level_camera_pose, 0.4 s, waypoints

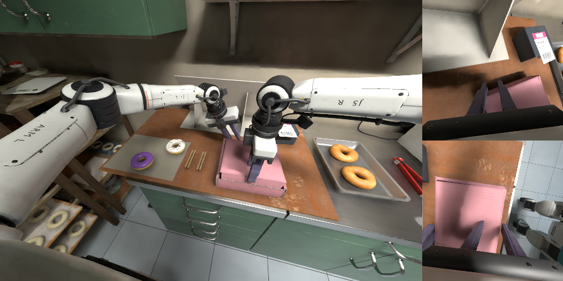R 132 379 274, 1 100 1, -20 1 -98, 50. L 107 423 487, 45 88 14, 87 -39 -30, 30. Base. Head 16 42. Camera 481, 0 67 74, 100 0 0
R533595319501600501480501402050 L527606372545588514587461470030 B500500500 E500500

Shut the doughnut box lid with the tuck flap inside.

R533599319500600499480499402050
